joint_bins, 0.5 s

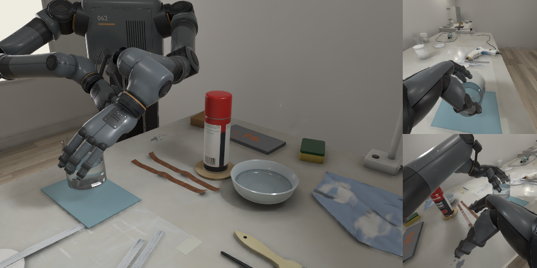R joints 41 49 -48 113 -136 38 -92, 516 75 113, 0 81 -59, 100 0 1, 96, tips 17 -13 122, 29 102 125, 6 107 124, -18 107 121. L joints 61 10 -16 51 57 -64 12, 750 -10 101, -20 -54 -82, -94 34 0, 71, tips 16 -4 124, 28 -91 126, 6 -92 125, -17 -91 121. Torso joints 548. Camera 1366 190 413, -91 8 -40, 8 100 2

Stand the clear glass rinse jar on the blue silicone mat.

128 128 128 128 128 128 128 255 128 128 128 128 128 128 128 128 128 128 128 128 127 126 128 118 130 135 120 149 128 128 128 128 128 128 128 128 128 128 128 128 128
